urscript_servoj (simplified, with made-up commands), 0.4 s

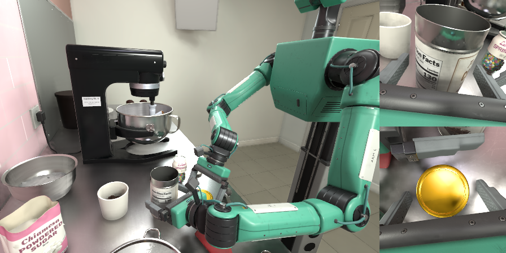R joints 53 -7 -83 76 -148 72 45, 545 241 19, 36 27 -89, 61 -79 1, 110. L joints 12 20 4 82 -89 62 -76, 665 278 57, 59 -78 -21, -79 -61 0, 110. Torso joints 822. Camera 673 760 454, -14 -93 -33, -99 12 5
right: servoj([0.9266, -0.1282, -1.4495, 1.3206, -2.5799, 1.2530, 0.7921])
right: rq_move(0)
left: servoj([0.2178, 0.3431, 0.0785, 1.4273, -1.5572, 1.0808, -1.3339])
left: rq_move(0)
set_torso([0.822])

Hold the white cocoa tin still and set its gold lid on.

right: servoj([0.9250, -0.1297, -1.4503, 1.3158, -2.5813, 1.2488, 0.7902])
left: servoj([0.2275, 0.3356, 0.0692, 1.4173, -1.5644, 1.0721, -1.3356])
